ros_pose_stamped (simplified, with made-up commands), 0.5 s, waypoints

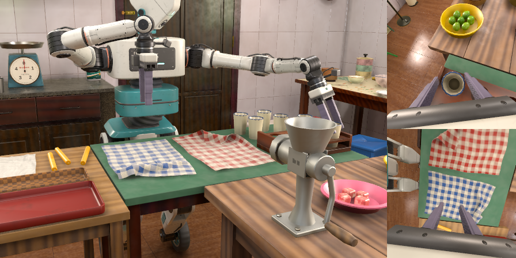R 451 -123 962, 0 0 -100, 100 0 0, 50. L 664 553 846, 40 24 -88, 50 -86 0, 81. Base. Camera 1796 -519 1240, -89 38 -26, 39 92 1
right_pose: {position: {x: 0.4510, y: -0.1233, z: 0.9623}, orientation: {x: -0.708, y: -0.706, z: 0.001, w: 0.000}}
right_gripper: {position: 0.0500}
left_pose: {position: {x: 0.6635, y: 0.5530, z: 0.8463}, orientation: {x: -0.937, y: -0.253, z: -0.232, w: 0.064}}
left_gripper: {position: 0.0813}
base: {forward: 0.0000, left: 0.0000, turn_left: 0.000}

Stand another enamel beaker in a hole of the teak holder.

right_pose: {position: {x: 0.4507, y: -0.1235, z: 0.9620}, orientation: {x: -0.708, y: -0.706, z: 0.001, w: 0.000}}
left_pose: {position: {x: 0.6398, y: 0.5553, z: 0.9033}, orientation: {x: -0.943, y: -0.228, z: -0.234, w: 0.058}}
